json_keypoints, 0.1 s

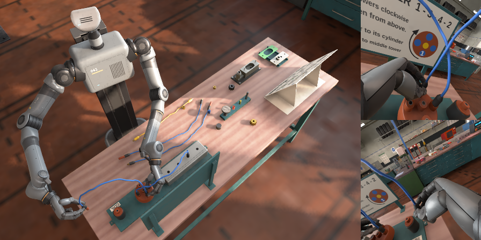R 693 -383 1065, 28 84 -45, 95 -32 0, 10, tips 16 24 124, 24 52 123, 6 49 123, -14 43 56. L 740 -84 978, 35 -79 -50, -93 -36 -6, 9, tips 14 -31 124, 24 -58 124, 6 -55 124, -14 -43 56. Base. Camera 1214 -119 2282, -49 24 -83, 48 88 -3
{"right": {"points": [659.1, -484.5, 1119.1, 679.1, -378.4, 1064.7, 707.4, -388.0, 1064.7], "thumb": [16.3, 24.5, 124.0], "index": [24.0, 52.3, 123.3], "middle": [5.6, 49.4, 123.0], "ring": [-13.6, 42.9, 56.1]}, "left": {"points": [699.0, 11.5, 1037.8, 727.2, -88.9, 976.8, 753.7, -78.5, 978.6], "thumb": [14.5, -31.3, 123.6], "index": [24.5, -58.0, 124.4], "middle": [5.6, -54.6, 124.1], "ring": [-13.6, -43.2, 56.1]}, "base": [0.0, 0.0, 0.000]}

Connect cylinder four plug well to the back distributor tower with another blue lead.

{"right": {"points": [660.1, -485.0, 1118.3, 684.8, -380.4, 1063.9, 703.7, -386.8, 1063.9], "thumb": [18.0, 41.7, 119.9], "index": [22.9, 44.1, 119.6], "middle": [5.6, 39.5, 117.0], "ring": [-13.5, 42.9, 56.0]}, "left": {"points": [699.3, 11.2, 1029.0, 731.2, -87.5, 967.8, 749.8, -80.2, 969.0], "thumb": [17.4, -54.3, 115.8], "index": [23.5, -48.5, 120.7], "middle": [5.6, -39.5, 115.1], "ring": [-13.5, -43.3, 56.1]}}
